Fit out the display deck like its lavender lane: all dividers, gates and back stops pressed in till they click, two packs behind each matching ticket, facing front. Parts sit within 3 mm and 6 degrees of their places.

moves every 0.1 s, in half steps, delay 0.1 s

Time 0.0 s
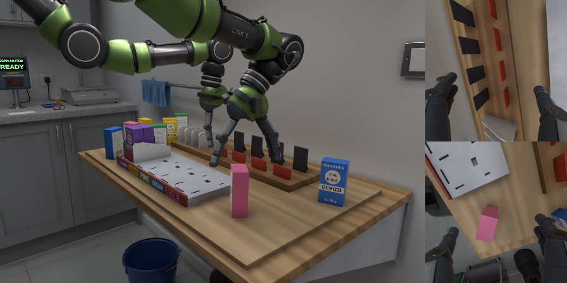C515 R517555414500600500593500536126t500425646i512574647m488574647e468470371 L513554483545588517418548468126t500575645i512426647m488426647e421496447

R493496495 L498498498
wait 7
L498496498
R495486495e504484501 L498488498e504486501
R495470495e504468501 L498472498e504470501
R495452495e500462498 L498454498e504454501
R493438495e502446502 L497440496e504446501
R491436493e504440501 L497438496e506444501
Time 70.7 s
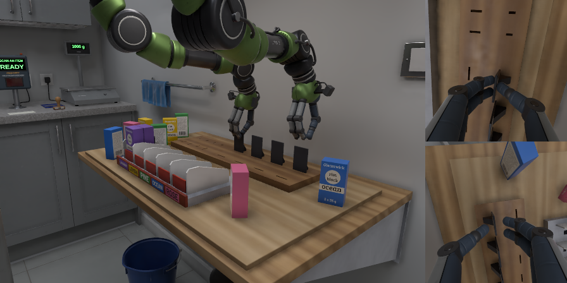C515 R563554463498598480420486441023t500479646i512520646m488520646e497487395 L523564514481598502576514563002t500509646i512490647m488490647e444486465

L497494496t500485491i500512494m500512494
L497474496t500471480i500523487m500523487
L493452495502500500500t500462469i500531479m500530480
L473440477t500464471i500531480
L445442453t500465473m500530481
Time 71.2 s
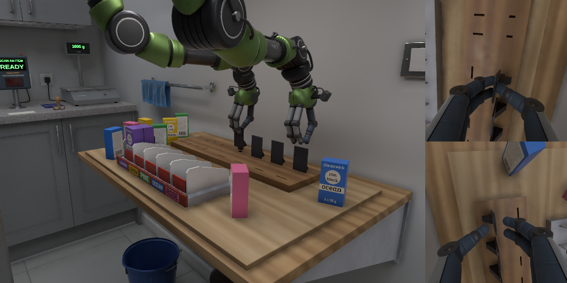C515 R562556464498598480421486440023t500479646i512520646m488520646e497486396 L523559513481598503576513563000t500506644i512492646m488492646e443487464

L413452423502498498500
L395460405
L381466395
L379468395
L379472395
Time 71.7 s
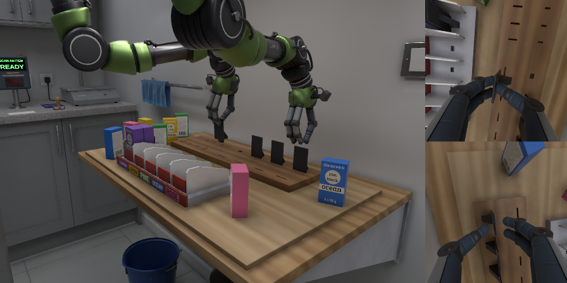C515 R562556464498598480421486440023t500479646i512520646m488520646e497486396 L502549495483598504576511564000t500506644i512492646m488492646e421498452

L384476396498500502500
L393484405
L407496417
L429512437496502503500
L450528458
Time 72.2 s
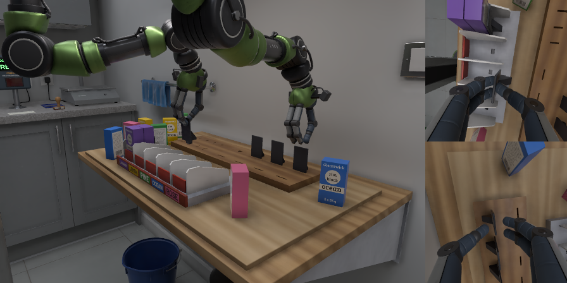C515 R562556464498598480421486440023t500479646i512520646m488520646e497486396 L478545474482598504576512564000t500506644i512492646m488492646e393501442

L470538474
L482544484498500502500t500467476i500533480m500532480
L489546489
L491544493t500469478i500534478m500533479
R498498498 L495530495
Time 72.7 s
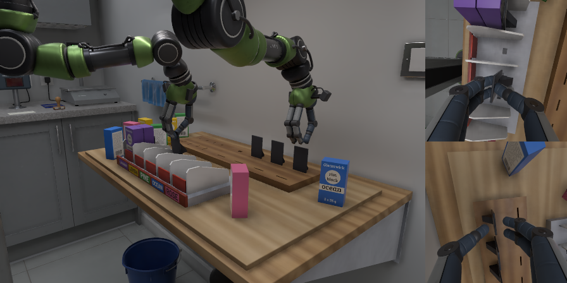C515 R562556464498598480421486440023t500479646i512520646m488520646e497486396 L473554469481598502576514563000t500504642i512491647m488491647e385500440

hold
L498502498
hold
hold
L502506502493498511500
L504512503488496518500
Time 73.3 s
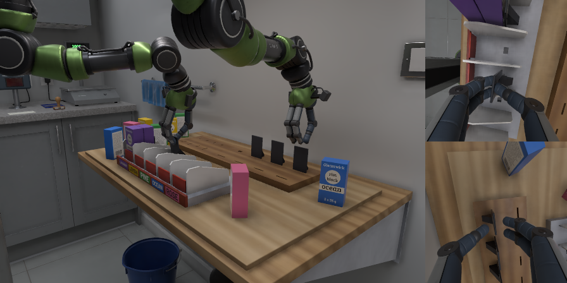C515 R562556464498598480421486440023t500479646i512520646m488520646e497486396 L472557469481598502576514563000t500504642i512491647m488491647e385500440

L506514503488496516500t500470479i500535477m500534478
L502514500
L500516498
L498520498
L498526498
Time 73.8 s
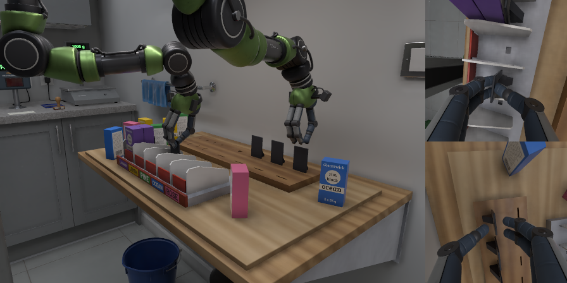C515 R562556464498598480421486440023t500479646i512520646m488520646e497486396 L473561469472596495573524563000t500504642i512491647m488491647e391500441

L498528498
L498530500
L498536498t500471481i500535476m500534477
L496536499500500502500t500468476i500532480m500532481
L496530499
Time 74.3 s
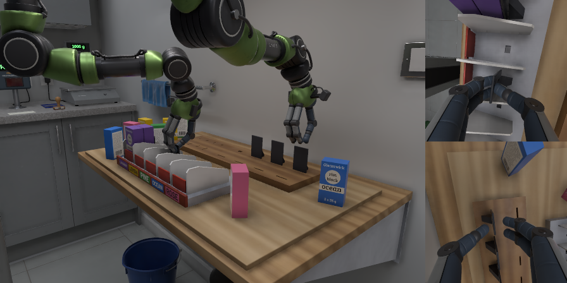C515 R562556464498598480421486440023t500479646i512520646m488520646e497486396 L473564469473596496574524563000t500503641i512490647m488490646e392500441

L496514499
L496496497
L496494497
hold
L496496497
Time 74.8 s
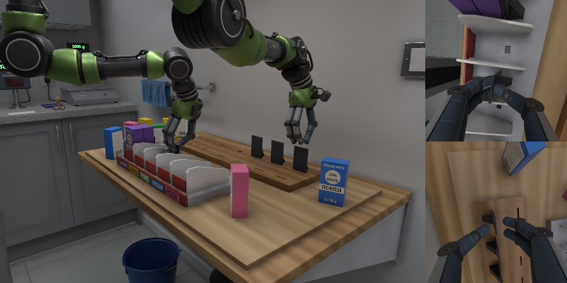C515 R562557464498598480421486440023t500479646i512520646m488520646e497486396 L473564470471596495573525563000t500502641i512489646m488489646e392501441

hold
hold
R498518498t500505500i500496500m500496500 Lt500475484i500526487m500525487
R498538498i500495500 L498500498t500491495i500509496m500509496
R497544496t500505500m500495500 L498496498t500501500i500499500m500499500
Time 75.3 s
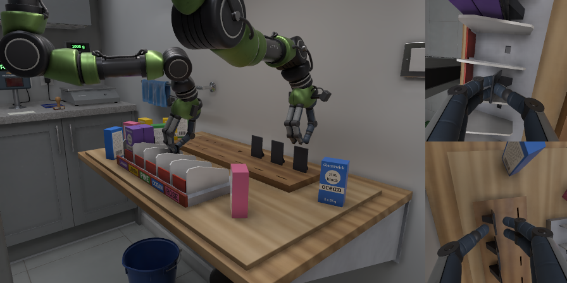C515 R562557464498598480421486440022t500480646i512519646m488519646e497486396 L473564469472596495573525563000t500503642i512490647m488489647e392501441

R497534496t500505500i500495500m500495500 L498490498t500502500i500498500m500498500
R498518498t500505500i500495500m500495500 L498472498t500503500i500497500m500497500
Rt500505500i500495500m500495500 L498452500502496498500t500503499i500496499m500496499
Rt500505500i500495500m500495500 L500450512505472493500t500515502i500489500m500489500
Rt500505500i500495500m500495500 L502460530511442489500t500524503i500482500m500482500
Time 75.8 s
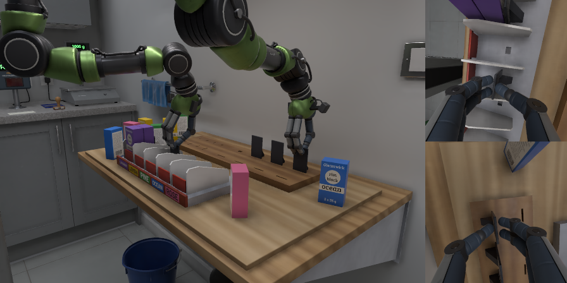C515 R562564464498598480421486440006t500488646i512512647m488512647e498485398 L473559470472596496573524564004t500507642i512486647m488486647e391500441

Rt500505500i500495500m500495500 L506476558514410484500t500525503i500481500m500481500
R500494498t500508497i500495498m500495498 L509484582516390482500
R500474498t500523486i500483491m500483491 L511488597514380480500t500509501
R494452497t500535474i500472483m500472483 L512492603513376478500t500504500
R468442490t500536470i500469480m500469480 L512492605511374478500
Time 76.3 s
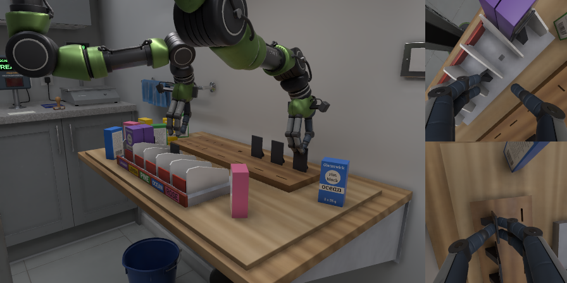C515 R562563464498598480421486440000t500493646i512508647m488508647e498485397 L475554483489599491519511598053t500535646i512465647m488465647e396501442

R437446478502502500500t500536472i500468480m500468480 L510494606507374479500
R403456466502504498500t500535473 L510494606503376477500
R379464457502504498500 L510496606501376476500
R365470453 L512496605499376474500
R361472454 L512496605494376472500
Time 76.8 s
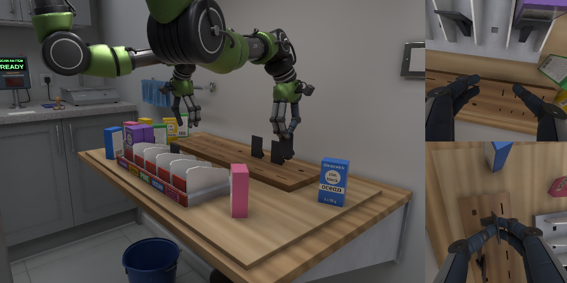C515 R547552459499598482420488441000t500494644i512508646m488508646e486494386 L478553507514599496430512571055t500537645i512464647m488464647e410500450

R361472454500500502500 L512494605492376471500
R361474454501500504500 L512494605490376469500
R363478453 L513492603486378468500
R369484455501498504500 L511490599482378468500
R386494458499498504500 L511486597476380471500
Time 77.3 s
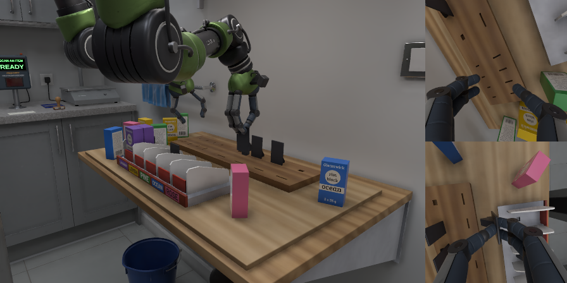C515 R516545449498599483420488441000t500494644i512508646m488508646e471500368 L482552532533594513408535483055t500537645i512464647m488464647e420496465

R405506464499498504500 L510482595471380476500
R432520475 L510478595463380481500
R456530484498498500500 L508474592460384485500
R474540489496500501500 L507472582460394489500
R483542490 L505472568462408491500
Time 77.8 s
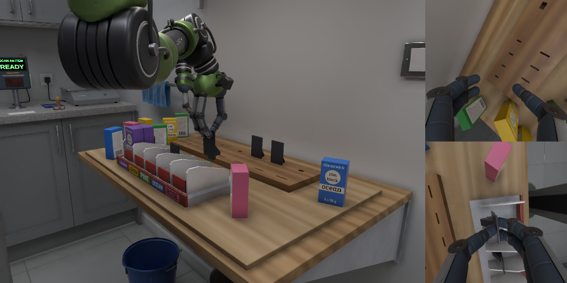C515 R497547442497598482421487440000t500494644i512508646m488508646e467501357 L484548554531592523469533411055t500537645i512464647m488464647e425486485

R489544491498500500500 L503476550471430494500
R493540493 L500482534479450497500
R497528494t500534474m500468479 L500488516490472497500
hold
hold
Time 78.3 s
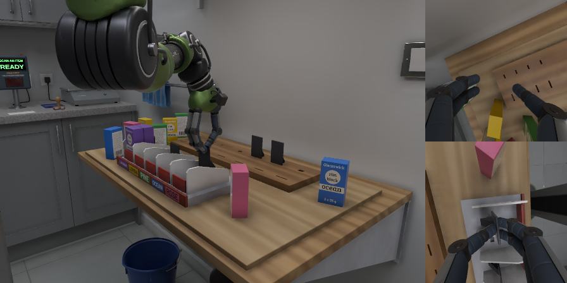C515 R494556441497598480421486440000t500494644i512508646m488508646e466501356 L485544566525595517520512403055t500537645i512464647m488464647e427478497

L500498498500500500500
hold
hold
hold
hold
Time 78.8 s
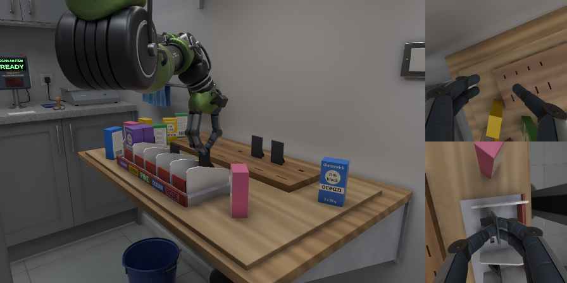C515 R494557441497598480421486440000t500494644i512508646m488508646e466501356 L485544566525595517522512403055t500537645i512464647m488464647e427477498

L499496494
L501496494
hold
Rt500534475i500468479
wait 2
R504506497496500503500
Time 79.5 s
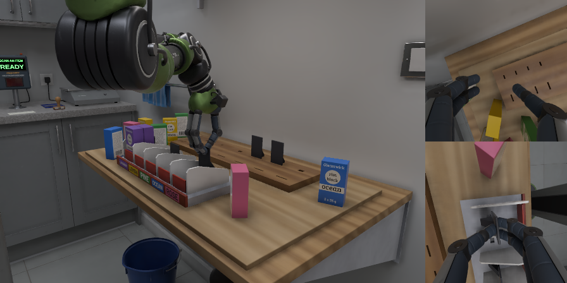C515 R494557441497598480421486440000t500494644i512508646m488508646e466501356 L485544566525595517522512403055t500537645i512464647m488464647e427477498

R506512499495500505500
R504516499495500505500
R502516498
R500518498
R499520496
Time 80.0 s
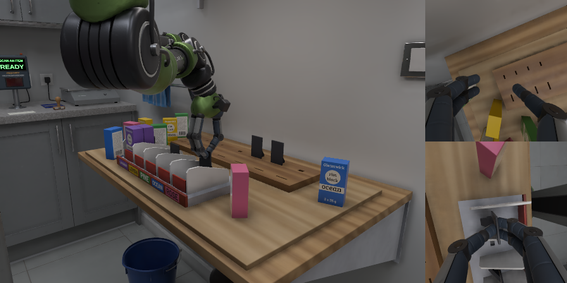C515 R495560441495597477422482440000t500494644i512508646m488508646e467501358 L485544566525595517522512403055t500537645i512464647m488464647e427477498

R499524496
R499528496
R500532498
R499536496
Rt500535473i500469482m500469482
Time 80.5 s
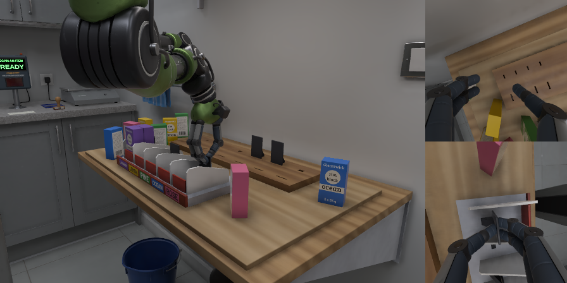C515 R495564442495597478422483440000t500495643i512509646m488509646e467501359 L485543566525595517522512403055t500537645i512464647m488464647e427477498

hold
R499514494
R499496494
R499494494
hold
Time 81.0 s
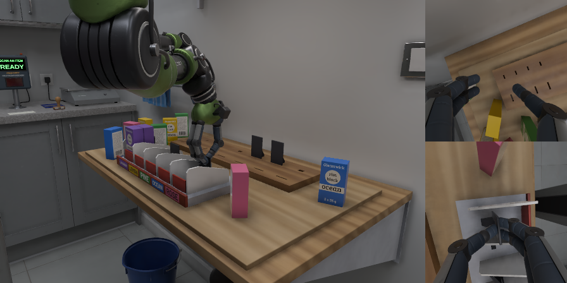C515 R495564441495597477422482440000t500496643i512509646m488509646e467501359 L485544566525595517522512403055t500537645i512464647m488464647e427477498

hold
hold
R499498496t500519489i500483492m500483492
Rt500501500i500500501m500500501
R499498496t500499499i500502500m500502500
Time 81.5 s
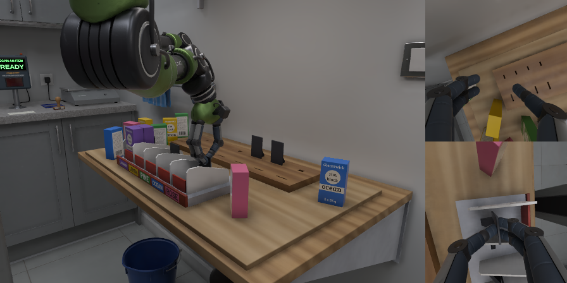C515 R495563441495597478422482440000t500494644i512509646m488509646e467501358 L485544566525595517522512403055t500537645i512464647m488464647e427478497

R499492496t500498499i500503500m500503500
R499472496t500498499i500503499m500503499
R502452500t500492501i500507500m500507500
R518446512502500502500t500488501i500507500m500508500
R540452527504502503500t500490501i500506500
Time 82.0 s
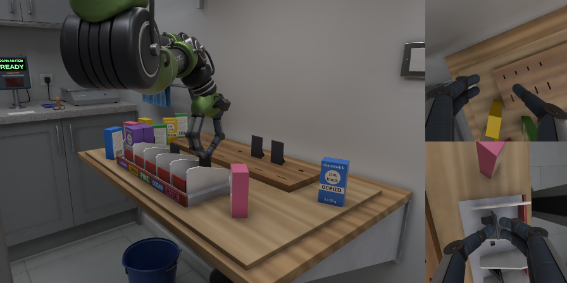C515 R495558441495597478422482440011t500488644i512515646m488515646e467501358 L485544566525595517522512403055t500537645i512464647m488464647e427477498

R571466547506502503500t500494501
R593480562508502501500
R609488575510500501500
R613492578510500501500
R615494580510500501500
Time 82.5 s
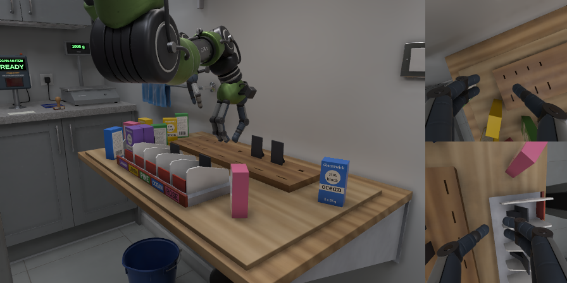C515 R513552455493598483421484440023t500479645i512520646m488520646e472500370 L485544566525595517522512403055t500537645i512464647m488464647e427477498

R615496578508500501500
R613498578508500501500
R611498574508500501500
R598502568506500503500
R582508556506500503500
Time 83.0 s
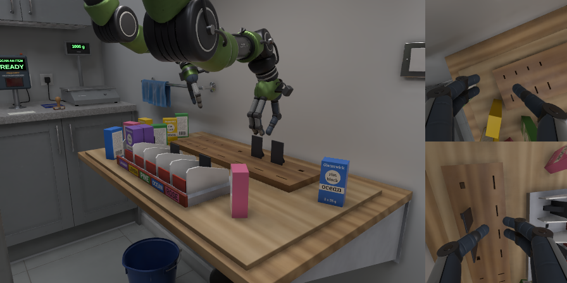C515 R539552473491599489422486439023t500479645i512520646m488520646e486492391 L485544566525595517522512403055t500537645i512464647m488464647e427478497

R557518537
R533522520504498499500
R513518506
hold
R500500498502500500500
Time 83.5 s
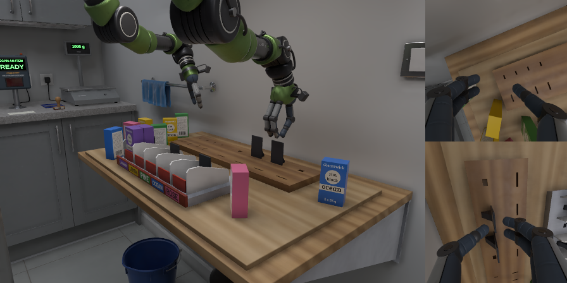C515 R549556480489599491422486438023t500479645i512520646m488520646e495483402 L485544566525595517522512403055t500537645i512464647m488464647e427478497

hold
hold
R500520498t500503500i500496500m500496500
R498540498t500504500m500495500
R497544496t500504500i500496500
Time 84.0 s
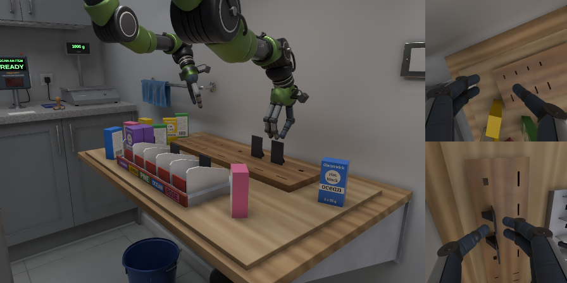C515 R549558480489599491422486438020t500481645i512518646m488518646e496483402 L485544566525595517522512403055t500537645i512464647m488464647e427478497

R497534496t500504500i500496500m500495500
R497518496t500504500i500496500m500495500
Rt500504500i500496500m500495500
Rt500504500i500496500m500495500
Rt500504500i500496500m500495500
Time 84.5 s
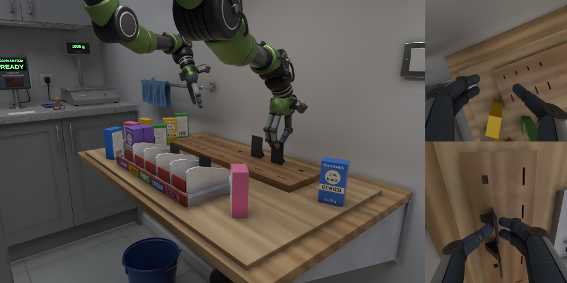C515 R549564480489599491422486438008t500487645i512512646m488511647e497482404 L485544566525595517522512403055t500537645i512464647m488464647e427478497

Rt500504500i500496500m500495500
R499494496t500504500i500495500m500495500
R499474496t500499500i500495500m500500499
R495452495t500507497i500495498m500494497
R472442488502502500500t500523487i500484492m500482491
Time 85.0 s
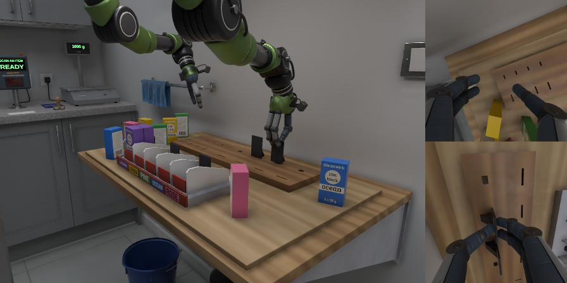C515 R549562480489599491422486438002t500489646i512507647m488508647e496482403 L485544566525595517522512403055t500537645i512464647m488464647e427478497

R440446476t500535475i500475484m500472483
R406456462502502500500t500537471i500471481m500469480
R383462451502502500500t500535473
R370468446502502500500t500534474
R366472445
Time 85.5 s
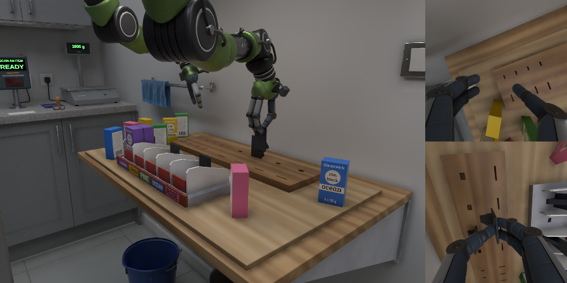C515 R532551474490599493421488439000t500493643i512507646m488507646e485492392 L485544566525595517522512403055t500537645i512464647m488464647e427478497

R364474447502500502500
R366476447
R368478449501498504500
R374482450499498504500
R389494456
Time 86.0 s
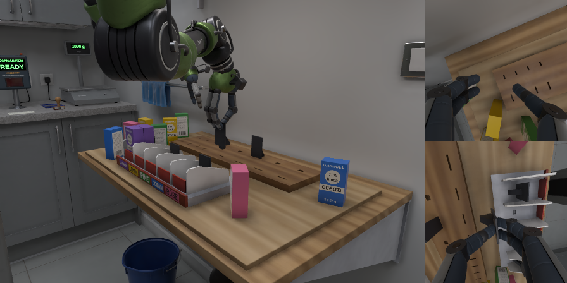C515 R502545463490599495422489439000t500493643i512507646m488507646e472499373 L485544566525595517522512403055t500537645i512464647m488464647e427478497

R408506462
R436520472496498503500
R459530481
R476538487496500501500
R485542490
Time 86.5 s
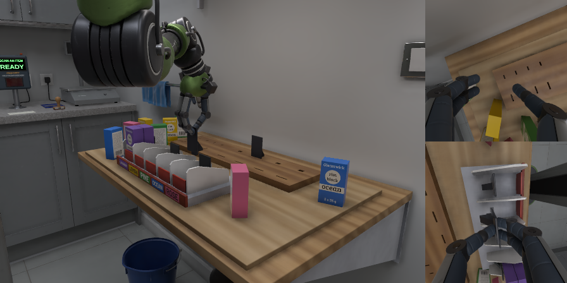C515 R485549456489599493422487438000t500493643i512507646m488507646e467500364 L485544566525595517522512403055t500537645i512464647m488464647e427477498

R491544491
R493540493
R495526495t500534475i500470480m500468480
R497512496500500500500
hold
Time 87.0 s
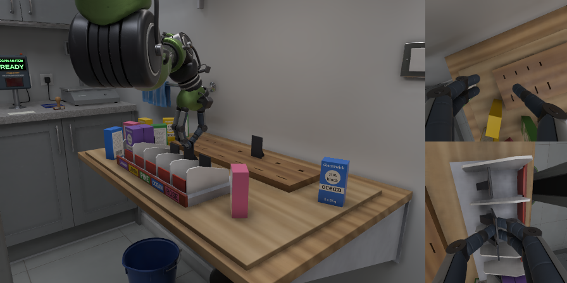C515 R483557455489599492422486439000t500493643i512507646m488507646e467501362 L485544566525595517522512403055t500537645i512464647m488464647e427477497

hold
hold
R500504498498500500500
R502510498496498501500
R502516498
R500516498498500500500
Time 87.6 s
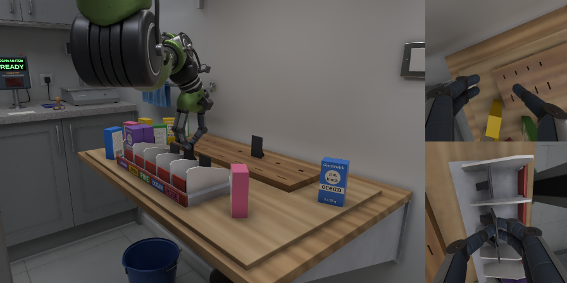C515 R483558455489599490423485439000t500493643i512507646m488507646e467500363 L485544566525595517522512403055t500537645i512464647m488464647e427477498

R500518498
R499520496
R499524496
R499528496
R500530498
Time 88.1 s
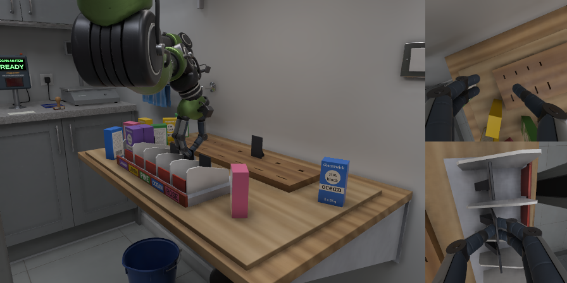C515 R483563455488599489422484439000t500493643i512507646m488507646e467500364 L485544566525595517522512403055t500537645i512464647m488464647e427477497

R499536496t500533477
R499536494t500534475i500471483m500469481
R499530494
R499514496
R499498494
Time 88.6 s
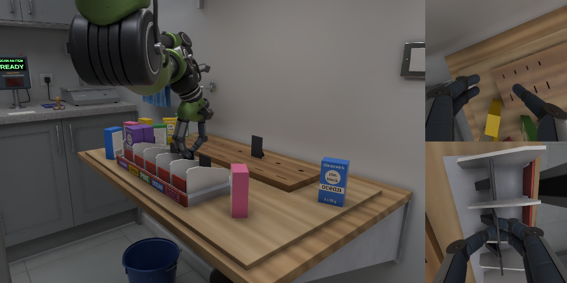C515 R484564455489599490422485439000t500494642i512508645m488508646e467500365 L485543565525595517522512403055t500537645i512464647m488464647e427477498

R499494496
hold
hold
hold
R499498496t500519489i500484492m500483492
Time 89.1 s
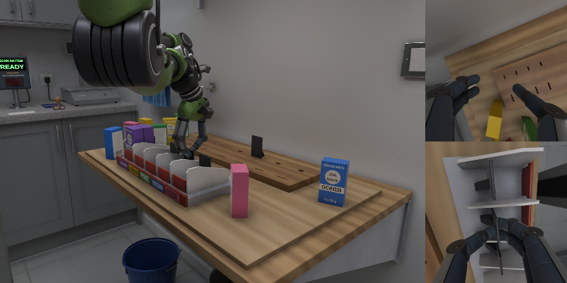C515 R484564455488599489422484439000t500494643i512508645m488507646e467501364 L485544566525595517522512403055t500537645i512464647m488464647e427478498

R500500498t500501500i500500501m500500501
R500498498t500499500i500502500m500501500
R500492498t500498500i500503500m500502500
R499472496t500497499i500503499m500503499
R504452497t500492500i500508500m500510499
R523446503t500490501i500508500
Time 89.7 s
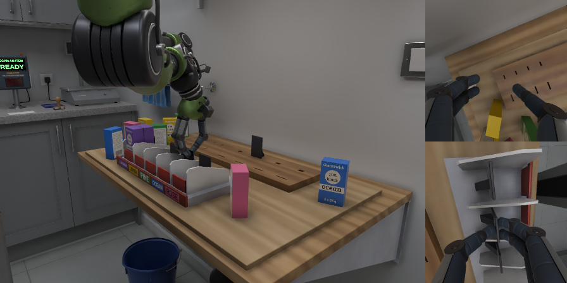C515 R484562455488599490422484439004t500490643i512511646m488511647e467500364 L485544566525595517522512403055t500537645i512464647m488464647e427477498

R550454510t500492502m500507500
R587468519502502500500t500495502i500504501
R618480527
R639488532502502498500
R648492533t500499500
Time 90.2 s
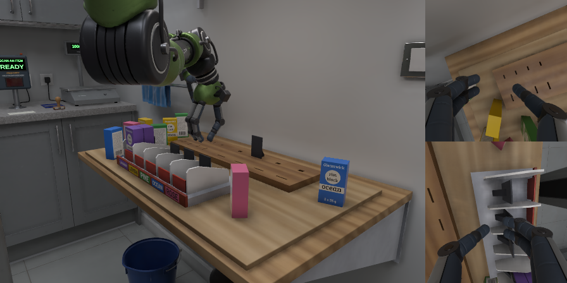C515 R497553459488599490422485439022t500480645i512520647m488519646e470500369 L485544566525595517522512403055t500537645i512464647m488464647e427477498

R650496535501502496500
R650496535
R650496535502500498500
R648496533
R633500531502498500500
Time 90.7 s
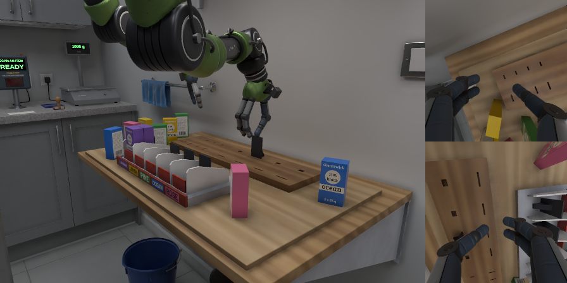C515 R531552467489599491421486440024t500479645i512520647m488519646e482495385 L485544566525595517522512403055t500537645i512464647m488464647e427478497

R614506525
R581516518
R548522510
R520518501
hold
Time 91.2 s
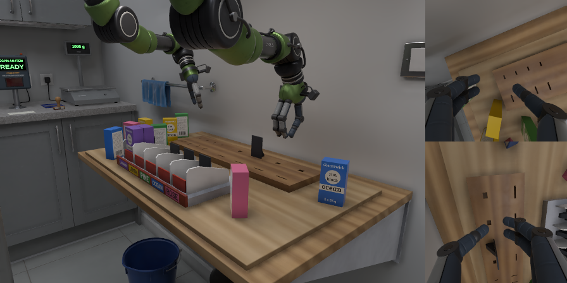C515 R555555473489599491422485439024t500479645i512520647m488520646e496486397 L485544566525595517522512403055t500537645i512464647m488464647e427478497

hold
hold
R500500498500498500500
hold
hold
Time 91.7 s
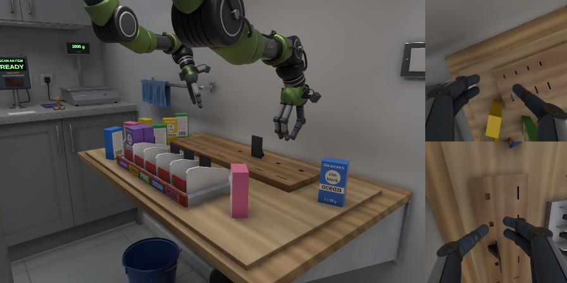C515 R555556473489599491422486439024t500479645i512520647m488520646e497485398 L485544566525595517522512403055t500537645i512464647m488464647e427478497

B500501500
B500508500
B500520500
B499534499
B499544499
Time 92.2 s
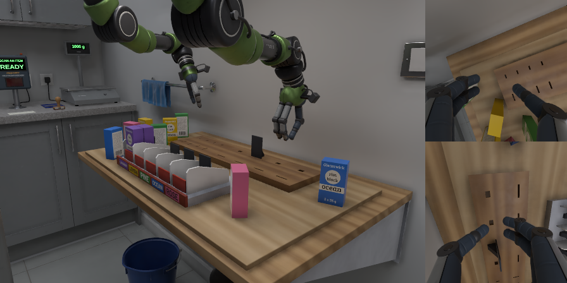C515 R554556475489599491422486439024t500479645i512520647m488520646e495485401 L484543568524595518522512403055t500537645i512464647m488464647e425478500

B499548500
B499546500
B499538500
B500526500
B500512500
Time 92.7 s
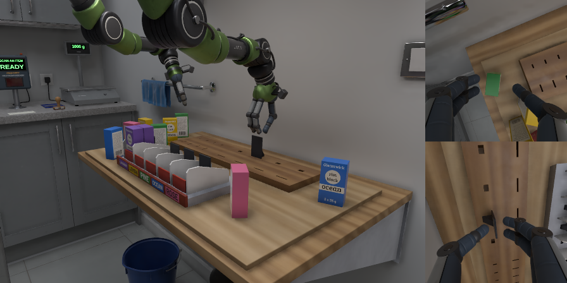C515 R537556496490599490422486439024t500479645i512520647m488520646e480485419 L467544589525595516522511403055t500537645i512464647m488464647e410478519

hold
hold
hold
hold
hold
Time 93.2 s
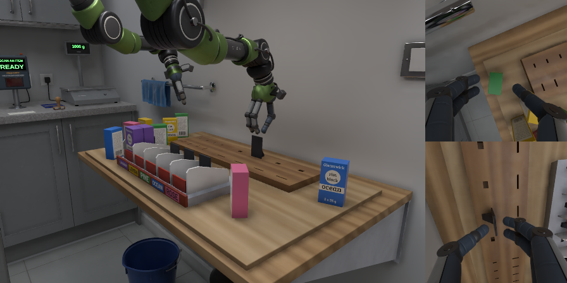C515 R537556495489599491422486439024t500479645i512520647m488520646e478485421 L468543588524595517521512403055t500537645i512464647m488464647e408478520

hold
L498498498
hold
hold
hold
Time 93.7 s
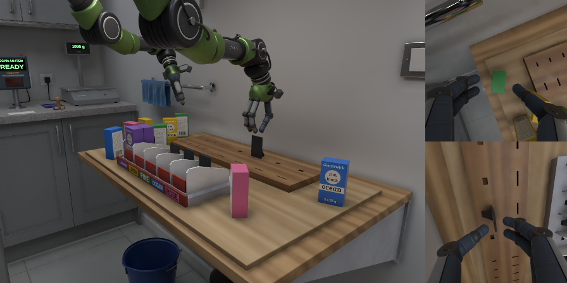C515 R536556497489599491422486439024t500479645i512520647m488520646e478485422 L466544590525595517522512403055t500537645i512464647m488464647e408478521

hold
R498520498t500502500i500497500m500499501 L496516499
R496540499t500505500i500495500m500496501 L494534499500498500500
R497544496i500495500 L494542497
R497534496t500505500i500494500m500494500 L497536496
